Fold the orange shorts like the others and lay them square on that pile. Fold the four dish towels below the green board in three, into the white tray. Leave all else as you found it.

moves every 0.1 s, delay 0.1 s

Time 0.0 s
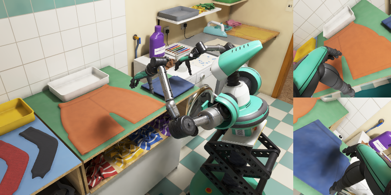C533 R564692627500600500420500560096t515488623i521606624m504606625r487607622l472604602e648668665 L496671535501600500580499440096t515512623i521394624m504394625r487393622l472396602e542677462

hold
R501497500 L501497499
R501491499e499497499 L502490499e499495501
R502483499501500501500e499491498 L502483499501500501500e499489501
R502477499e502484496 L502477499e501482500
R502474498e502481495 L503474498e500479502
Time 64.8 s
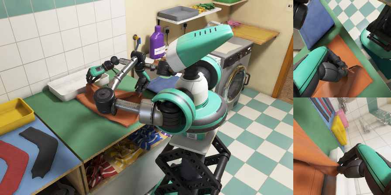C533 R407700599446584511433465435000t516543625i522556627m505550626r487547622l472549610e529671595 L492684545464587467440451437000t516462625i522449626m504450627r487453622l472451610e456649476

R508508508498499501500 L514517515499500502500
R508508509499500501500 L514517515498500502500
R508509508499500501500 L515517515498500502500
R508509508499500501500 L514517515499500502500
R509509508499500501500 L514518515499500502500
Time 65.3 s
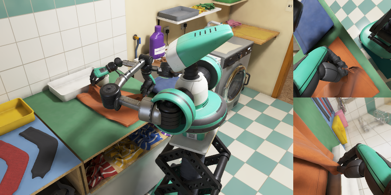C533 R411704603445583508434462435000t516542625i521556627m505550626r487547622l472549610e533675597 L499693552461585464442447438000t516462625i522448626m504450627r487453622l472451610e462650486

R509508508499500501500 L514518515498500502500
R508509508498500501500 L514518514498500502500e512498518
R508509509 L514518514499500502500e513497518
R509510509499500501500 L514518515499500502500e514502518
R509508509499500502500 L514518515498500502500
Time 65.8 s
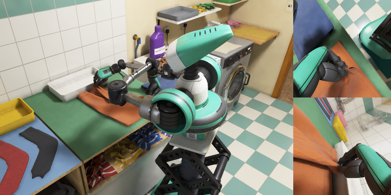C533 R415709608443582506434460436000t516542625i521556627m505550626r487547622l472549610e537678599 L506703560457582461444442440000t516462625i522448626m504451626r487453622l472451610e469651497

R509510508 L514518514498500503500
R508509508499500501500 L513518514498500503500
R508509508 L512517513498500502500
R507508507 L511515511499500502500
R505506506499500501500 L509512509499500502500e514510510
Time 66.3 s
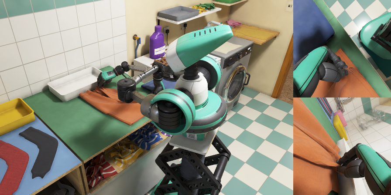C533 R420714613442581505435457437000t516542625i521556627m505550626r487547622l472549610e540682599 L513713568454578457447437443000t516462625i522448626m504451626r487453622l472451610e479655506

R504505504 L507509507
hold
R501500500 L501501501
hold
hold
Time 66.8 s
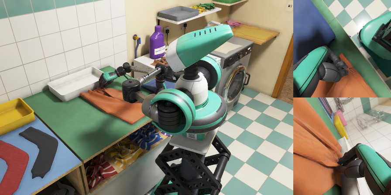C533 R421716614441581504436456437000t516542625i521556627m505550626r487547622l472549610e541682599 L515716570453577456448436444000t516462625i522448626m504451626r487453622l472451610e482657508

hold
R502500502 L501501500499500501500
R504500505 L502501501e504505502
R507501507 L502502502499500501500e506508503
R508501508500501500500 L503502503499501502500e507507504
R508501509 L503502503498501502500e508504505
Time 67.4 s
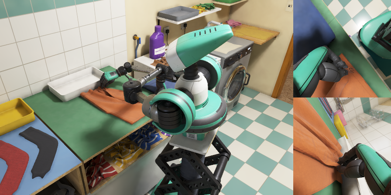C533 R423716617441581505435456437000t516542625i521556627m505550626r487547622l472549610e543683600 L515717571451575455449434445000t516461625i522447626m504451626r487453622l472451610e484659509

R508502509 L503502502498500502500
R506500507 L502501501
R504501505 L501501501
hold
hold
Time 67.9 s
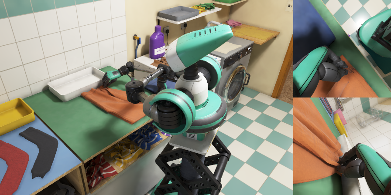C533 R426717620441581505435456438000t516542625i521556627m505550626r487547622l472549610e544683601 L516718572450573454450432446000t516460625i522447627m504451626r487453622l472451610e486660511

hold
hold
R503499501e503496503 L502499502e504508502
R504498503t501517493i499488495m500496497r500504501l499503500e504497504 L503499503t504463479i496523488m501510493r500497501l499497500e507514501
R503498503t500499498i499501498m499508499r499512501l498513501 L503499502t501486493i498505497m500494499r500492500l498487501e505510501
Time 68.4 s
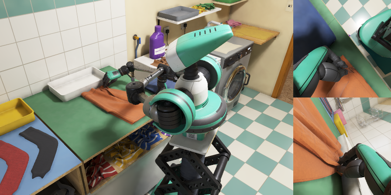C533 R427717621441581505435456438000t516543625i522556627m505550626r487547622l472549610e545682602 L517718572450573454450432446000t517460625i523447627m504451626r487452622l472451610e488663511

Rt499483500i499513499m499516500r500521500l499521501 Lt499511499i499486499m500484500r499481501l499478501
Rt499478500i499517499m500519499r500521500l501521500 Lt498520500i499482499m500481500r500479501l501479500
Rt499479500i500515499m500517499r501514499l502512499 Lt498524501i499482498m500483499r501487500l502488499
Rt500490500i500507500m500508500r500507499l502507499 Lt499514501i499490499r501491499l502494499
Rt500498500i500501500m500503500l501503499 Lt500504501i499498500
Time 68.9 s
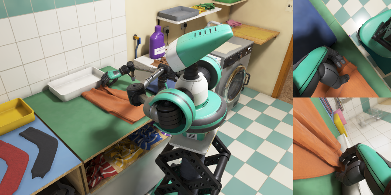C533 R427717621441581505435456438036t515521624i521573625m504572625r488571621l472573610e545682602 L517718573450573454450432446037t515480624i521427625m504429625r488431622l472427610e488664511

Lt500499500m500499500
Lt500498500
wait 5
R501499500 L500498499
R505493501 L498489497
R510485503500500499500 L495479495e491487497
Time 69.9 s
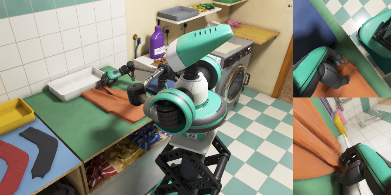C533 R427717621441581505435456438035t515522624i521572625m504572625r487572621l473574609e547682603 L517717572450573454450432446036t515478624i521428625m504428625r488427622l473426610e487663511

R512479502500503496500 L492476492504497498500e481480492
R511478499499505494500 L490476490508493496500e472481483
R510478497498507492500 L487476489510492495500e470482478
R510479496498507491500 L486477489510492494500e470483474
R510478496498507491500 L486479489510492494500e473488474
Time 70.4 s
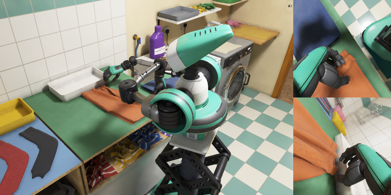C533 R434706621450586508426463444035t515522624i521572625m504572625r487572621l473574609e555676610 L512704568458581459452442434036t515478624i521428625m504428625r488427622l473426610e473653501

R510480496498507491500 L486481489510491494500
R510480496498507491500 L484481490510491494500
R510482495498507491500 L483483490510492494500
R509483493498507491500 L482485490510492494500
R509484493498508491500 L482486490510491495500
